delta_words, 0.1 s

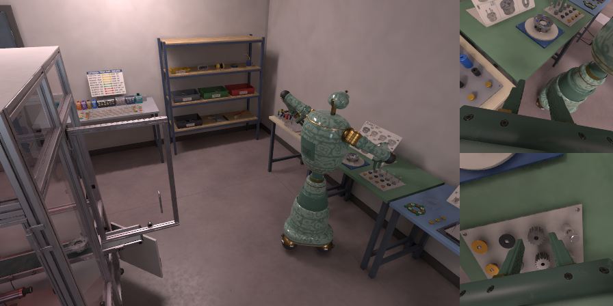R 1291 1293 2047, 0 100 0, 92 0 38, 44. L 765 1119 2535, 62 65 -45, -59 0 -81, 40. Base. Camera 2198, 0 49 87, 100 0 0

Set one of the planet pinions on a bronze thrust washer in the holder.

R right 1 down 22 near 1 tipaway 0 L right 0 B500500500
